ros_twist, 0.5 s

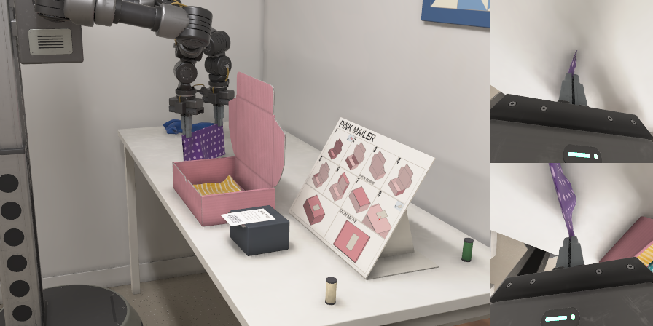R 455 -56 908, 0 0 -100, 70 -72 1, 2. L 598 81 907, 1 0 -100, 69 -72 0, 2. Base. Camera 87 -2035 1412, 27 92 -29, 96 -28 1

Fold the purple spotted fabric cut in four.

right_twist: {linear: {x: -0.035, y: 0.036, z: -0.044}, angular: {x: -0.07, y: -0.07, z: 0.00}}
right_gripper: {position: 0.003}
left_twist: {linear: {x: -0.036, y: 0.036, z: -0.044}, angular: {x: -0.08, y: -0.07, z: 0.00}}
left_gripper: {position: 0.003}
cmd_vel: {linear: {x: 0.000, y: 0.000}, angular: {z: 0.000}}
